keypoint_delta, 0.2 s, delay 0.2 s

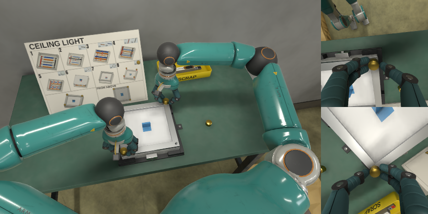R 31 664 518, 1 100 1, -90 0 43, 23, tips 0 -20 146, 12 19 147, -12 20 147. L -121 665 298, 0 100 0, -100 0 -4, 24, tips 0 21 145, 12 -20 146, -12 -20 146. Base. Camera 738, 1 81 59, 100 -1 0

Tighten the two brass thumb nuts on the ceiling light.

R500501500484501514517501488t500502499i500491500m500498499 L500502500521500496479500504t500499500i500506500m500506500
